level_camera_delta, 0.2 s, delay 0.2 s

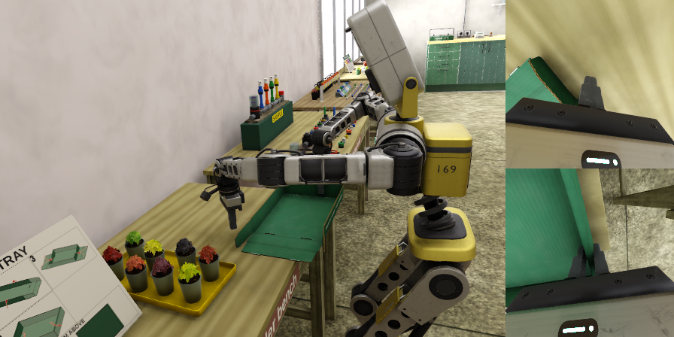R 216 623 1389, -2 100 -2, 39 2 92, 15. L -120 618 1149, 0 100 0, -32 1 95, 0. Base. Camera 1454, -3 35 94, 100 9 0

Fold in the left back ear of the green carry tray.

R502509502503500497493 L509504452500500501500 B500500500
